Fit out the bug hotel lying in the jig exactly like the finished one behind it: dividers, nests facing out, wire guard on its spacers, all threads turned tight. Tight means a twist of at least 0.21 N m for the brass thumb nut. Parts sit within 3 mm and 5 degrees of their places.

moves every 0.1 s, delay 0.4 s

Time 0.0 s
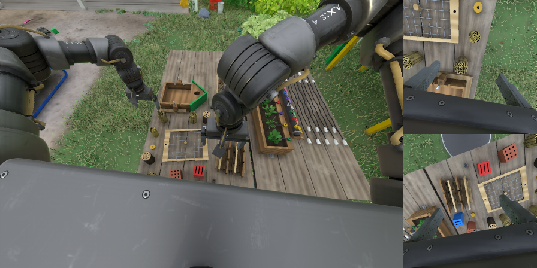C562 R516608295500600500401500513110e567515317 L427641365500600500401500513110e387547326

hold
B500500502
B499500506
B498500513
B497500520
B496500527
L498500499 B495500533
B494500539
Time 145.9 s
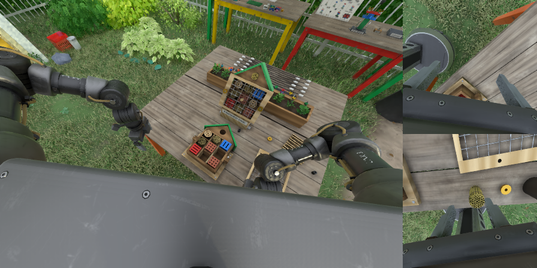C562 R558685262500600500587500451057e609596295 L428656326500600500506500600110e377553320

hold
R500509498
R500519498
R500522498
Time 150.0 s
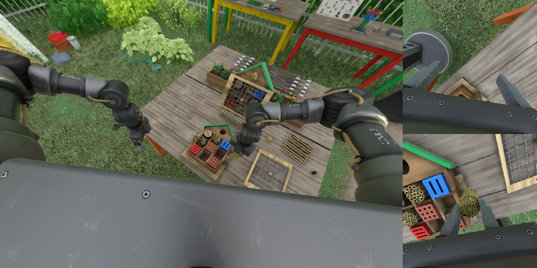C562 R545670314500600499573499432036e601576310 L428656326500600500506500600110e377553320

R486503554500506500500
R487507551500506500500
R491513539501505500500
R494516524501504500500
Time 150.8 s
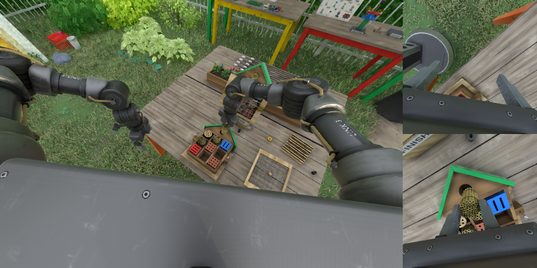C562 R535674355500600499562499421036e574574318 L428657325500600500506500600110e377553320

hold
hold
R500502499
R500504498
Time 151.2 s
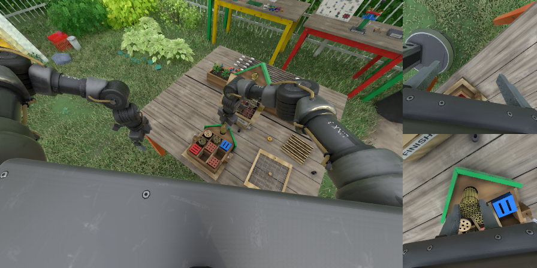C562 R534676358500600500561500420036e569576318 L428657326500600500506500600110e377553320

R500513498
R500522499
R500529500
R499529500
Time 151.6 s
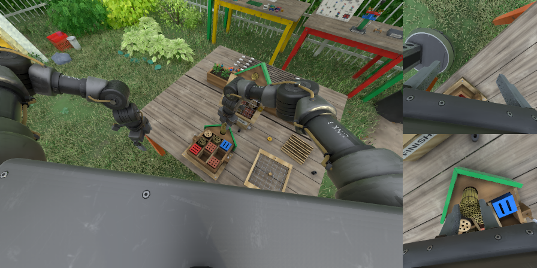C562 R534677357500600500561500420036e569577318 L428657326500600500506500600110e377553320

R500526500
R500521500
R500512500
hold
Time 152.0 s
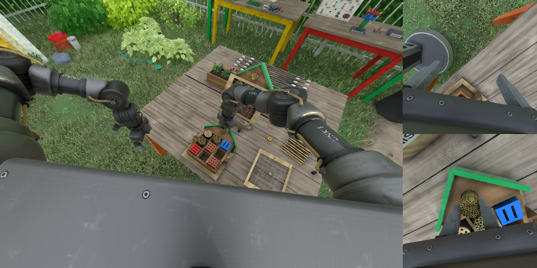C562 R534686357500600499561500420036e565582316 L428657325500600500506500600110e377553320

hold
hold
R500500500500500500512
hold
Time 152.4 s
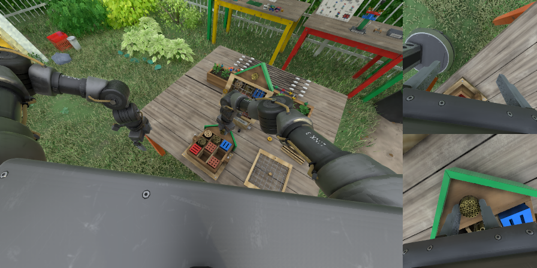C562 R534693357500600500561500420036e558588313 L428657326500600500506500600110e377553320

hold
hold
R500491499
R501474497500499500500
R507463489500498500524
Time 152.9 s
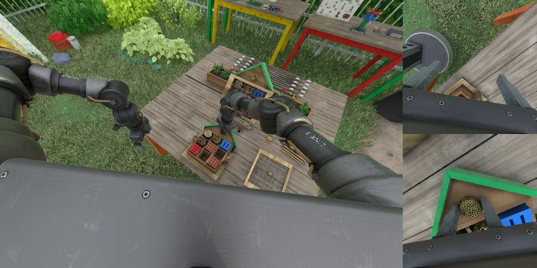C562 R534693357500600500561500420048e558588313 L428657326500600500506500600110e377553320

R514463474500496500500e555472507
R520471461500495500500
R524482452499495500500
R526492448499496501500
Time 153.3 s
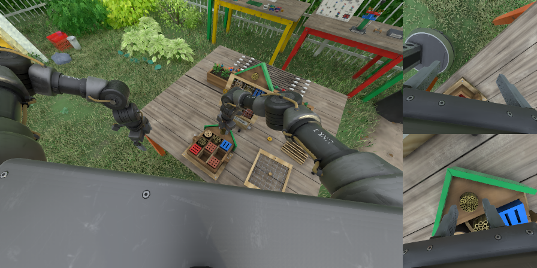C562 R535686356500600500561500421055e563585315 L428657325501600500506500600110e377553320

R526500446499496500500
R526503446499495500500
R526504447499495500500
R526505447499495500500e535504481
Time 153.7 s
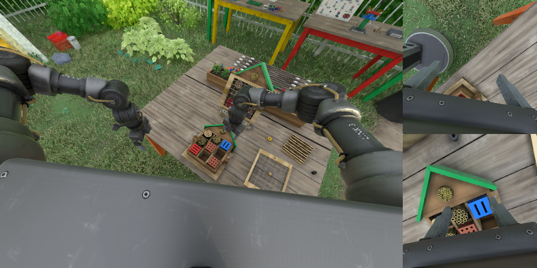C562 R542676340500600500566500425072e585576315 L428656326501600500506500600110e377553320

R526505446499495500500e532504480
R525504448500496500500e531505479
R526504448500496500500
R525504448499495500500
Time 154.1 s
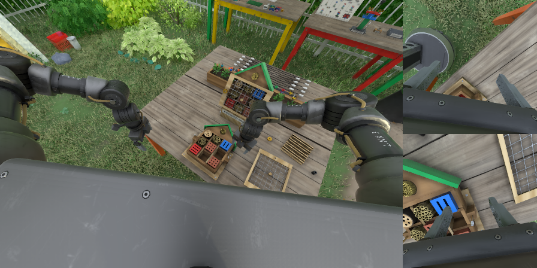C562 R553677318500600500571500430072e603578308 L428656325501600500506500600110e377553320

R526504448499495500500
R525504448500496500500
R526504448500496500500
R525504448500495500500
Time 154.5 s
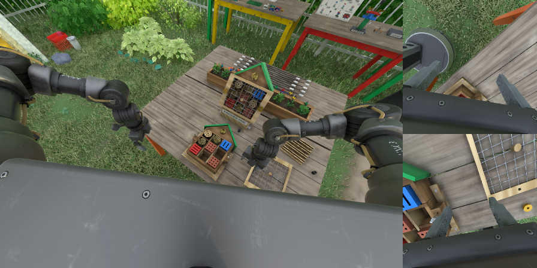C562 R564678296500600500575500434072e617580299 L428656325501600500506500600110e377553320

R526504448500495500500e530503456
R526504447500495500500
R525505448500496500500
R525506447500496500500
